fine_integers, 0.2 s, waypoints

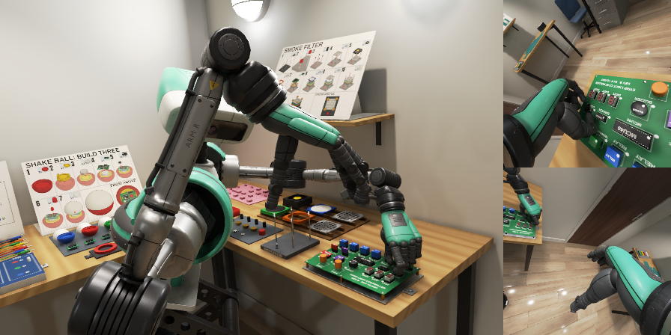R 299 -434 327, 0 -1 -100, 100 0 0, 96, tips 15 -12 123, 21 106 124, 4 106 125, -13 107 122, -28 104 102. L 545 -139 32, 0 -3 -100, 10 99 -3, 15, tips 18 -26 106, 17 -68 108, 6 -44 74, -10 -40 66, -21 -39 59. Base. Camera 190 -928 486, 5 98 -21, 99 -7 -9
29940,-43395,32664,22159,22161,-125,9600,1495,-1205,12306,2112,10565,12424,395,10633,12532,-1254,10669,12162,-2815,10436,10223,54530,-13893,3171,-1652,-31365,466,1488,1768,-2602,10611,1720,-6810,10773,591,-4371,7435,-983,-4029,6585,-2101,-3944,5919,0,0,0

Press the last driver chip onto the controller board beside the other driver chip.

29926,-43384,32669,22159,22160,-124,9600,1492,-1200,12307,2112,10562,12425,393,10631,12533,-1256,10666,12164,-2816,10434,10224,54541,-13895,2703,-1656,-31362,462,1484,1757,-2582,10614,1712,-6810,10765,567,-4317,7410,-996,-4030,6562,-2076,-3946,5922,-7,9,2
